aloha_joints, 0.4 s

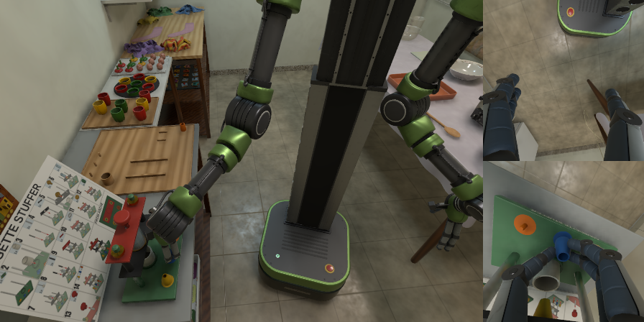R joints 20 19 61 -37 -90 -63, 517 -452 60, 10 -5 -99, 66 75 3, 15, tips 0 -19 145, 12 14 146, -12 13 146. L joints 47 -18 90 -28 -100 -45, 170 390 -12, 0 0 -100, -100 0 0, 126, tips 0 75 145, 12 -74 147, -12 -74 147. Torso joints 781. Base. Camera 817 -128 809, -68 -20 -70, -26 97 -2
[0.818, -0.314, 1.567, -0.493, -1.750, -0.780, 1.00, 0.000, 0.075, 0.145, 0.012, -0.074, 0.147, -0.012, -0.074, 0.147, 0.348, 0.331, 1.067, -0.654, -1.579, -1.099, 0.12, 0.000, -0.019, 0.145, 0.012, 0.014, 0.146, -0.012, 0.013, 0.146, 0.781, 0.000, 0.000, 0.000]

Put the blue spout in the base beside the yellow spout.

[0.818, -0.314, 1.567, -0.492, -1.750, -0.780, 1.00, 0.000, 0.075, 0.145, 0.012, -0.074, 0.147, -0.012, -0.074, 0.147, 0.346, 0.345, 1.009, -0.654, -1.545, -1.072, 0.00, 0.000, -0.014, 0.144, 0.012, 0.010, 0.145, -0.012, 0.008, 0.144, 0.781, 0.000, 0.000, 0.000]
